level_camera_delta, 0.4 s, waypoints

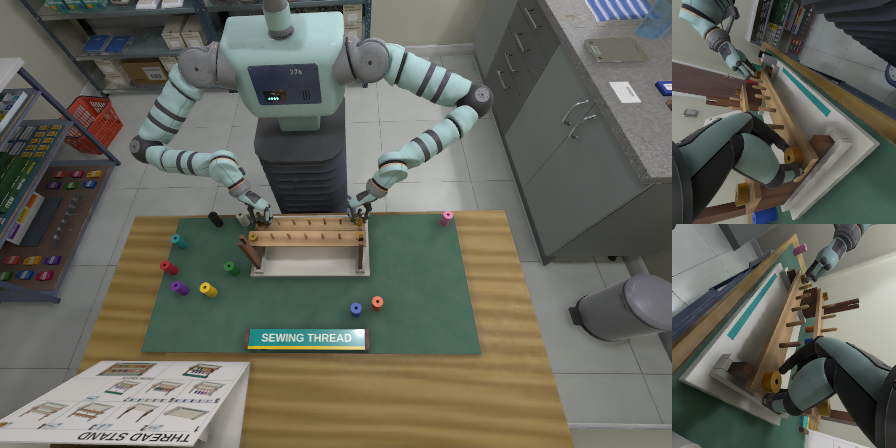R -278 823 457, -14 90 -41, 95 0 -32, 19, tips 13 17 104, 13 61 105, 6 37 62. L 29 824 455, 4 91 -42, 100 0 9, 9, tips 14 -24 104, 13 -54 105, 5 -36 55. Base. Camera 913, -5 88 48, 100 5 0

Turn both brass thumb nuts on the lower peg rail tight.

R500500500500500500499t500500500i501501500m500500500 L500500501500546500491t502469486i505531484m500499498 B500500500
